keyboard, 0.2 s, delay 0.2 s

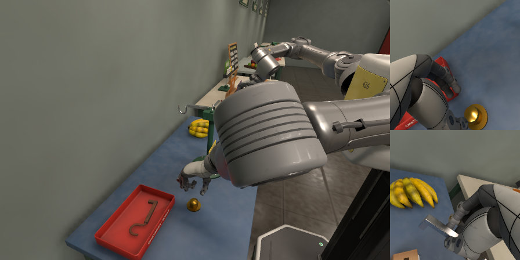R 272 367 1002, 0 100 0, -49 0 87, 7, tips 16 37 134, 26 60 135, 6 60 135, -11 47 60. L 14 527 518, 0 100 0, 93 0 -37, 43, tips 14 -21 134, 25 -80 136, 7 -80 135, -11 -43 71. Base. Camera 616, 1 48 88, 100 -3 0

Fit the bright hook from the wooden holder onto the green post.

R> a2 r29 s3 e8 x7
